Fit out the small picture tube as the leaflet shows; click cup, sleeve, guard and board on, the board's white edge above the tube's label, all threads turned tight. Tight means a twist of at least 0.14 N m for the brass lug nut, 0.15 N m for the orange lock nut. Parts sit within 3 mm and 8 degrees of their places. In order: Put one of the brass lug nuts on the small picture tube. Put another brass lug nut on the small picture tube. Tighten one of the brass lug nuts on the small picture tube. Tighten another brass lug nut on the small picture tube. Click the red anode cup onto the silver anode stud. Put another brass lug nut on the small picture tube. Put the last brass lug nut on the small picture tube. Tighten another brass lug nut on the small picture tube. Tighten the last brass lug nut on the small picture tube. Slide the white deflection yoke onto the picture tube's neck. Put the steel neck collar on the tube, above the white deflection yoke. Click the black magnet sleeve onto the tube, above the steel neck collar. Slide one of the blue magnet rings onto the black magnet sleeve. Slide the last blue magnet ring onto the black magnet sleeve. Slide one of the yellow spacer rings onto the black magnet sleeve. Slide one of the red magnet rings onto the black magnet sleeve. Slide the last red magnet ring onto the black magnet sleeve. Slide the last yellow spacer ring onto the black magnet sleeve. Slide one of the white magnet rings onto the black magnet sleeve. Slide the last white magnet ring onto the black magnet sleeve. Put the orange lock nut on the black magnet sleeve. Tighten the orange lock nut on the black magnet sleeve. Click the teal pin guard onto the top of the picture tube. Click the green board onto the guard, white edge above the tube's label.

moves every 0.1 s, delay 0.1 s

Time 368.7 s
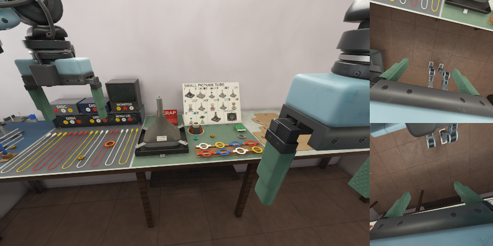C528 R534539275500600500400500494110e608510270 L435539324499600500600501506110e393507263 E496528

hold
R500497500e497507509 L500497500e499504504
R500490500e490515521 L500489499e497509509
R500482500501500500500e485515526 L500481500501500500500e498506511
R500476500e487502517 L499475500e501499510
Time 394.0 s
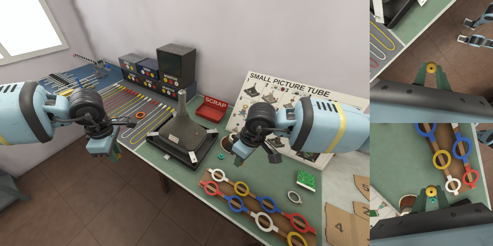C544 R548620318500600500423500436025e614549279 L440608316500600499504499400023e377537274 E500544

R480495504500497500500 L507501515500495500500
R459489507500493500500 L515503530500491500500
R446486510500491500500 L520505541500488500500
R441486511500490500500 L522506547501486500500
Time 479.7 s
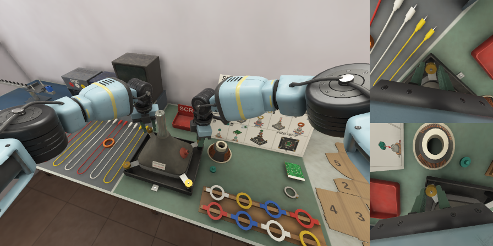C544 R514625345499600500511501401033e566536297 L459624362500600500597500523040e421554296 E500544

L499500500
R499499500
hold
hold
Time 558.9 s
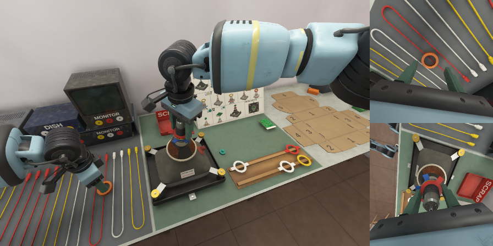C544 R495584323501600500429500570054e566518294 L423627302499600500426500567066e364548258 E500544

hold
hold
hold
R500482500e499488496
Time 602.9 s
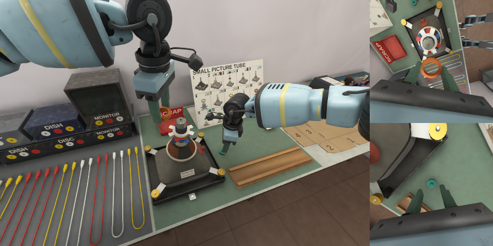C544 R541627342500600499521501598042e590539292 L485563322499600500476500403049e412518290 E500544

L515503506501487499500
hold
hold
hold
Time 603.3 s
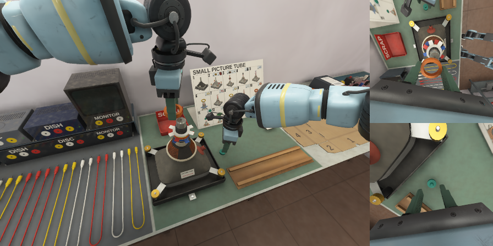C544 R541627342500600499521501598042e590539292 L491564324500600500493500400049e420517292 E500544

hold
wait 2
L508504498499500500500
L516509496
L515517496
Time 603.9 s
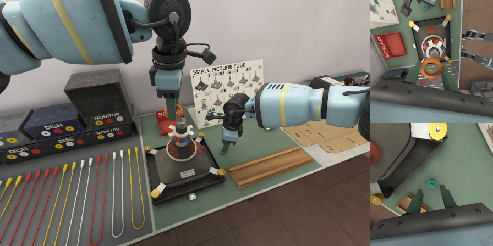C544 R541627342500600499521501598042e591539292 L492565323500600500493500400049e421517292 E500544

L507523498
L502522499
L500517500
L500514500
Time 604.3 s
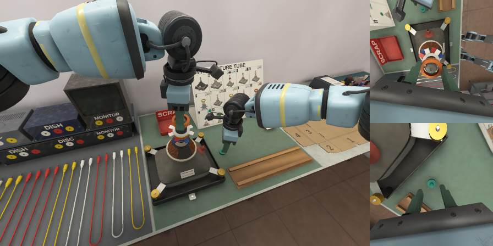C544 R541627342500600499521501598042e590539292 L496573322500600500493500400049e424521294 E500544

L500511500
L500509500
L500508500
hold
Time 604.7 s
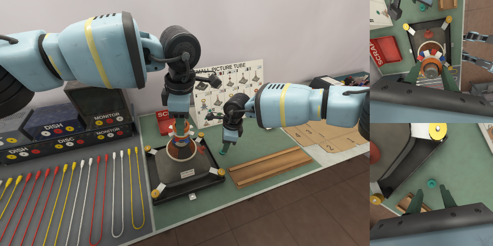C544 R541627342500600499521501598042e590539292 L496578322500600500493500400049e423523294 E500544

hold
L500502500500524500506
L500501500500547500500
L499501500500556500500
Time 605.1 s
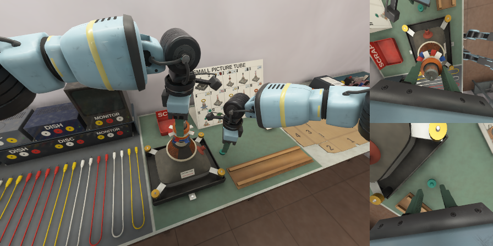C544 R541627342500600499521501598042e590539292 L496579322500600500479500402049e423524295 E500544

L499501500500557500500
L499501500500557500500e501502501
L499501500501557500500
L499501500501557500500
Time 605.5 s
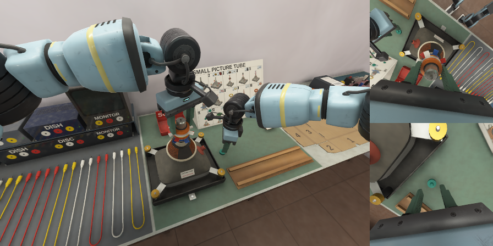C544 R541627342500600499521501598042e590539292 L496579322500600499413500451049e423527295 E500544

L499501501500557500500
L500501501500557500500
L500501501501557500500
L500501501500557500500
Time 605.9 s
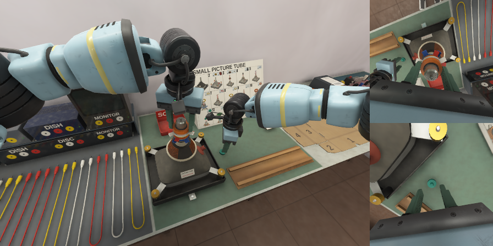C544 R541627342500600499521501598042e590539292 L496579322500600500406500534049e423529296 E500544

L500501501500557500500
L500501501501557500500
L500501501501557500500
L500501501500557500500
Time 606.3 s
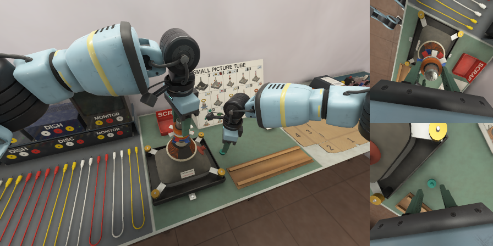C544 R541627342500600499521501598042e591539292 L496579322500600500465500594049e423532296 E500544

L500501501500558500500
L500501501501558500500
L500501500501557500500e499501500
L501501500500557500500
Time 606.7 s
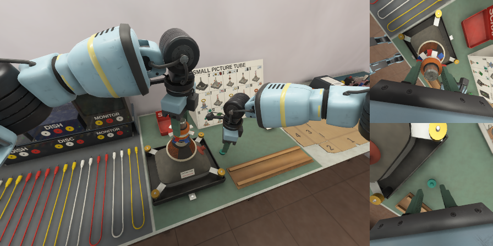C544 R541627342500600499521501598042e590539292 L496579322500600500548500587049e423534296 E500544

L501501500500557500500
L500501500500557500500
L500501500500557500500
L500501500500557500500
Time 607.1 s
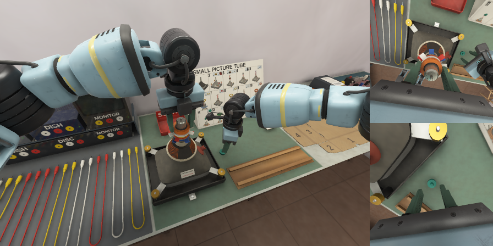C544 R541627341500600499521501598042e590539292 L496579322500600500598500520049e423535297 E500544

L500501500500557500500
L500501500500557500500
L500501500500553500510
L500501499500531500508
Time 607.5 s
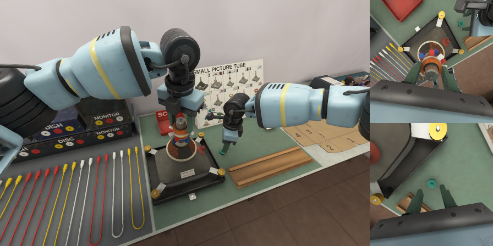C544 R541627342500600499521501598042e590539292 L496579322500600500579500439049e424537297 E500544

L499501499500505500500
L499500500500477500500e497496499
L500500500500455500500
L501499500500446500500
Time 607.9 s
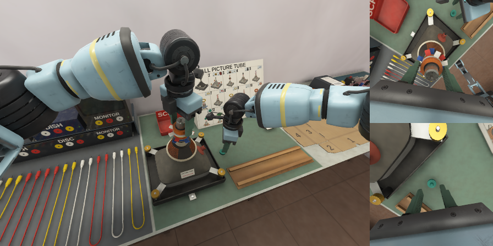C544 R541627341500600499521501598042e591539292 L496579322500600500571500430057e423536297 E500544

L501500501500445500500
L500500501500445499500
L500500500500445499500
L500500500500445500500
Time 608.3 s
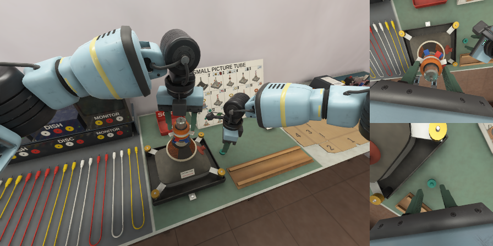C544 R541627341500600499521501598042e590539292 L496579322500600500600500504057e423535297 E500544

L500500500500445500500e499494499
L500500500500445500500
L499500500500445500500
L500500500500445500500
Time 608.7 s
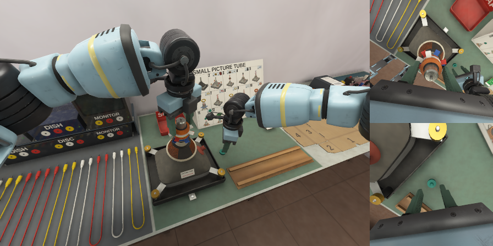C544 R541627342500600500521500598042e590539292 L496579322500600500564500577057e423534296 E500544

L500499500500445500500
L500500500500446500500
L500500500500445499500
L500500500500445499500e499493499
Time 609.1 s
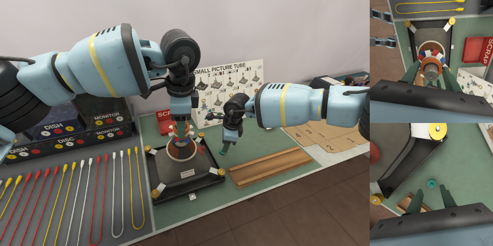C544 R541627342500600499521501598042e590539292 L496579322500600500487500599057e423533296 E500544

L500500500500445500500
L500500500500445500500
L500500500500445500500
L500500500499445500500
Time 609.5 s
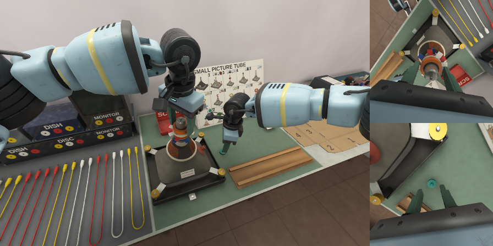C544 R541627341500600499521501598042e591539292 L496579322500600501418500557057e423530296 E500544

L500500500500445500500
L500500500500445500500
L500500499500445500500
L500500500500445500500e499492498
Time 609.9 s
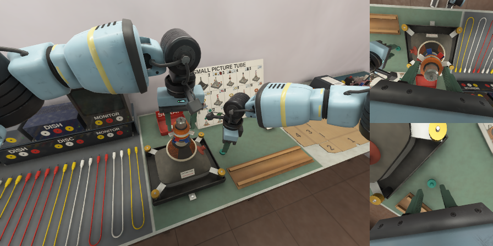C544 R541627341500600499521501598042e591539292 L496579322500600500403500478057e423528295 E500544

L500500500500445500500
L500500500500445500500
L500500500500448500500
L500500500500459500500
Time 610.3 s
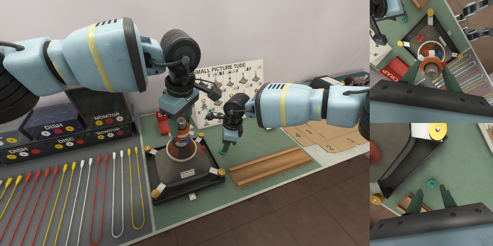C544 R541627342500600499521501598042e590539292 L496579322500600500451500413057e423526295 E500544

L501500500500473499488
L501500500500487499500
hold
hold
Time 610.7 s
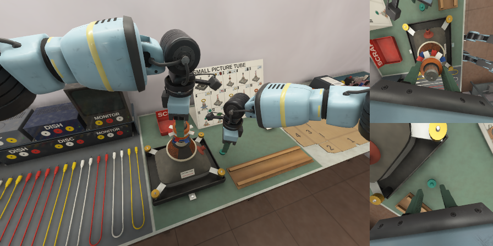C544 R541627342500600499521501598042e590539292 L496579322500600500493500400050e423524295 E500544

hold
hold
L499500500500524500500
L499500500500548501500
L499500500500556501500
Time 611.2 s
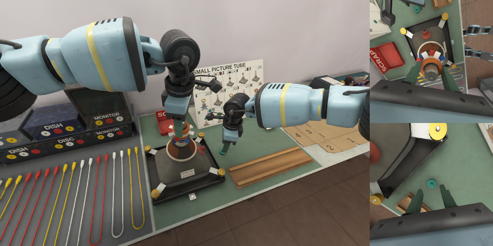C544 R541627342500600499521501598042e590539292 L496579322500600500468500405050e423525295 E500544

L499500500500556500500
L499500500500557500500e500504501
L500500500500557501500
L500500501500557501500
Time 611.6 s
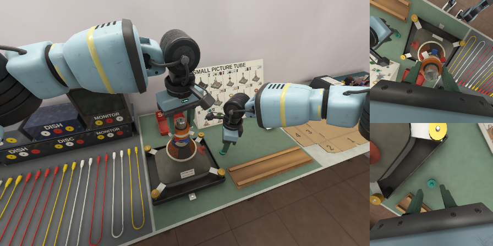C544 R541627341500600499521501598042e590539292 L496579322500600500408500462050e423528295 E500544

L500500501500557500500
L500500501501557500500
L500500501501557500500
L500500501500557500500
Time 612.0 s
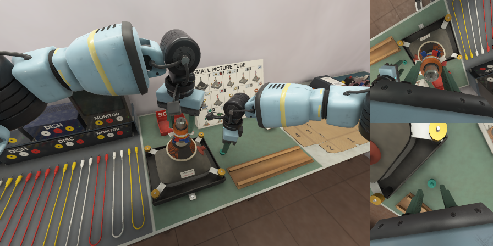C544 R541627342500600499521501598042e591539292 L496579322500600500411500545050e423530296 E500544

L500500501500557500500
L500500501501557500500e499501500
L500500501501557500500
L500500500501557500500
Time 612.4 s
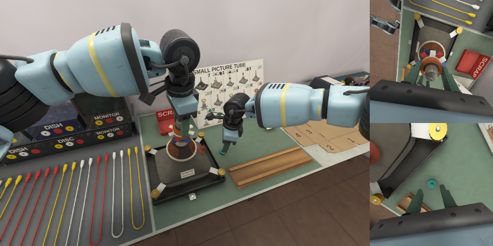C544 R541627341500600499521501598042e591539292 L496579322500600500476500597050e423532296 E500544

L500500500501557500500
L500500500501557500500
L501500500501557500500
L501500500501557500500
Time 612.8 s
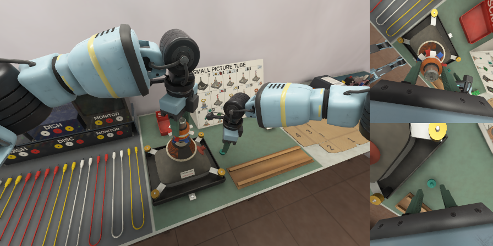C544 R541627341500600499521501598042e591539292 L496579322500600500558500582050e423534296 E500544

L500500500500557500500
L500500500500557500500
L500500500500558499500
L500500500500557500500e500501500
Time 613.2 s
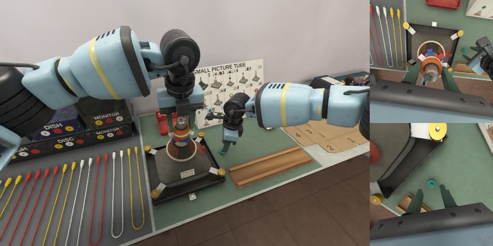C544 R541627341500600499521501598042e591539292 L496579322500600500600500509050e423536296 E500544

L500500500500557500500
L500500500500557500500
L500500500500553500510
L500500500500532500508
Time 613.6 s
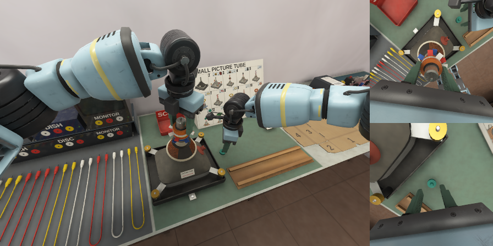C544 R541627341500600499521501598042e591539292 L496579322500600500572500431052e424537297 E500544

L500500500500505500500
L500500499500476500500
L500500499500455500500
L500500500500447500500e498496499
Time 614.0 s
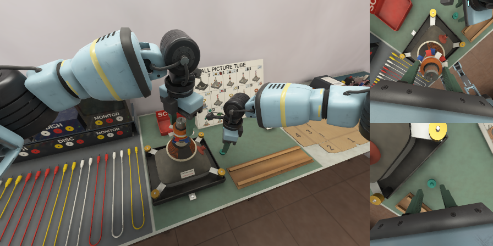C544 R541627341500600499521501598042e591539292 L496579322500600500577500436058e424537297 E500544

L500500500500445500500
L500500500500445500500
L500500500500445499500
L500500501500445499500
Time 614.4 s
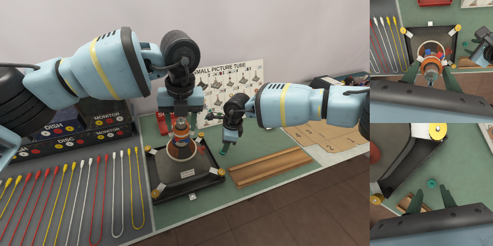C544 R541627341500600499521501598042e590539292 L496579322500600500599500514058e423536297 E500544

L500500501500445500500e499494499
L500500500500445500500
L500499499500445500500
L500500500500445500500
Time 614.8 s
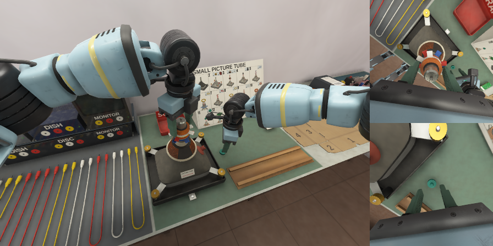C544 R541627341500600499521501598042e590539292 L496579322500600500557500582058e423534296 E500544

L500500500500445500500
L500500500500445499500
L500500500500445499500
L500500500500445500500e500494499
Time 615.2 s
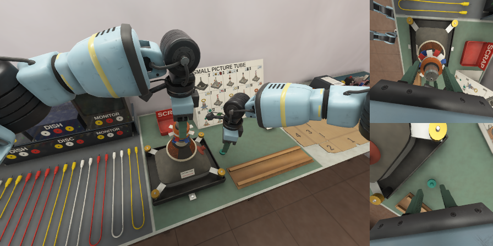C544 R541627341500600499521501598042e590539292 L496579322500600500477500597058e423533296 E500544

L500500500500445500500
L500500500500446500500
L500500500500446500500
L500500500500445500500
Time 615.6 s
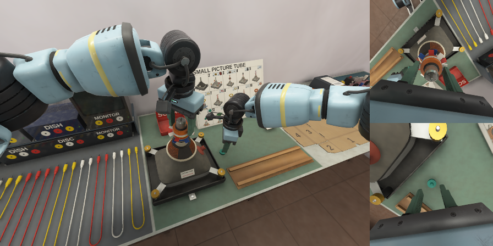C544 R541627342500600499521501598042e590539292 L496579322500600500413499549058e423531296 E500544

L500500500500445500500e501493499
L500500500500445500500
L500500500500445499500
L500500500500445499500
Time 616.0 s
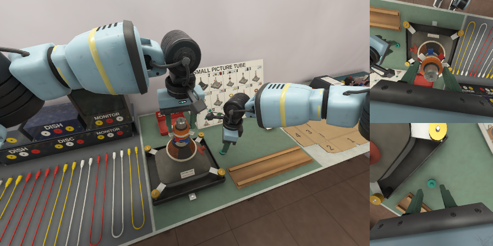C544 R541627342500600499521501598042e590539292 L496580322499600500405499469058e423529296 E500544

L500499500499445500500
L500500500499445500500e501491499
L500500500500447500500
L500500499500459500500
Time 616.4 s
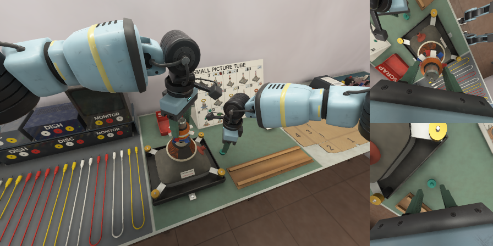C544 R541627342500600499521501598042e590539292 L496580322500600500459500409058e423526295 E500544

L500500500500473500488
L500500500500487500500
L500500500
hold
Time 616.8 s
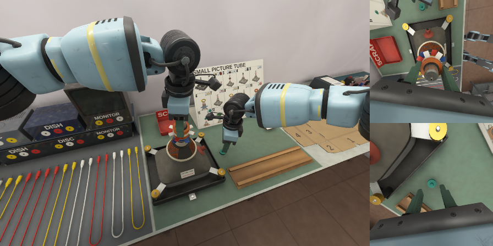C544 R541627342500600499521501598042e590539292 L496579322500600500492500400050e423524295 E500544

hold
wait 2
L500500500500524500500
L500500500500548500500
L500500500500556500500
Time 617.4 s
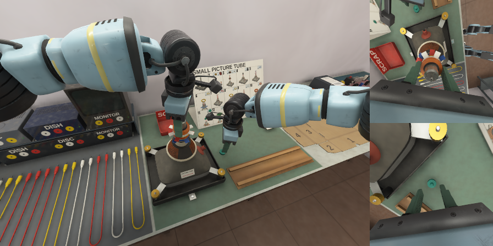C544 R541627342500600499521501598042e590539292 L496579322500600500468500405050e423525295 E500544

L500500500500556500500
L500500500500557500500
L500500500500557500500
L500500500500557500500
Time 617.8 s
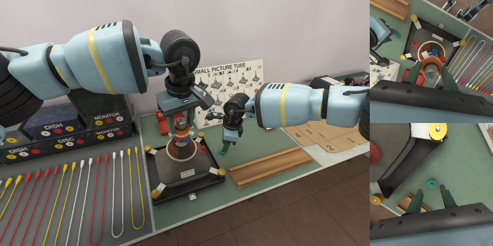C544 R541627342500600499521501598042e590539292 L496579322500600500407500462050e423528295 E500544

L500500500501557500500
L500500500501557500500
L500500500500557500500e499502500
L500500500500557501500
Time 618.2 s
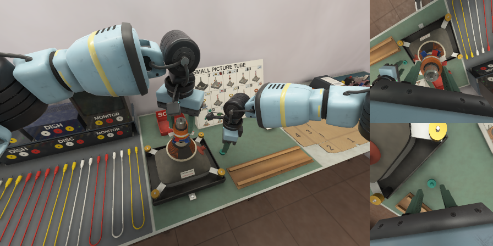C544 R541627342500600499521501598042e590539292 L496580322500600500411500546050e423531296 E500544

L500500500500557500500
L500500500500556500500
L500500500501556500500
L500501500501557500500
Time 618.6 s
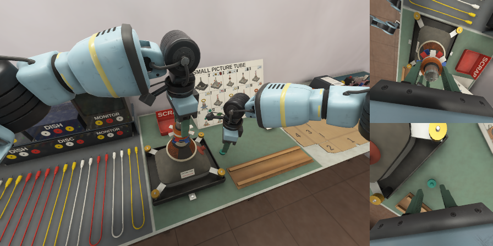C544 R541627342500600499521501598042e590539292 L496580322500600500476500597050e423532296 E500544

L500501500501557500500
L500501500501557500500
L500501500501557500500
L500501500501557500500
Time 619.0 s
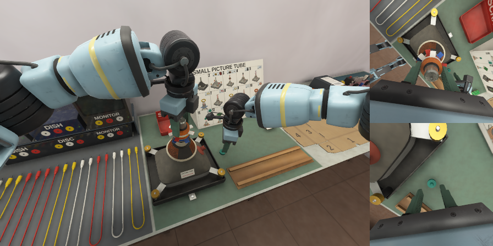C544 R541627342500600499521501598042e590539292 L496580322500600500558500582050e423535296 E500544

L500501500500558500500
L500501500500557500500e500500500
L500501500501557500500
L500501500500557500500
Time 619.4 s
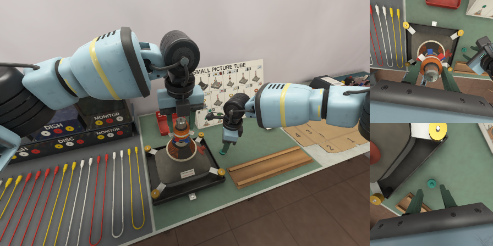C544 R541627342500600499521501598042e591539292 L496580322500600500600500509050e423536297 E500544

L500501500500557500500
L500501500500557500500
L500501500500552500510
L500500500500531500508
